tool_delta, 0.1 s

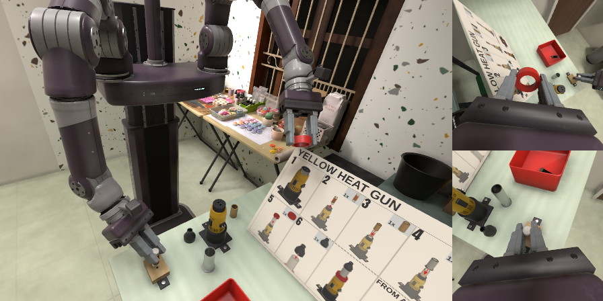R -116 497 322, 63 73 -25, -36 0 -93, 16. L 207 240 471, 3 70 -71, -100 0 -5, 45. Base. Camera 1363, 5 52 85, 99 -10 0

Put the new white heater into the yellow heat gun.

R530488472500500500484 L500500499500500500490 B500500500
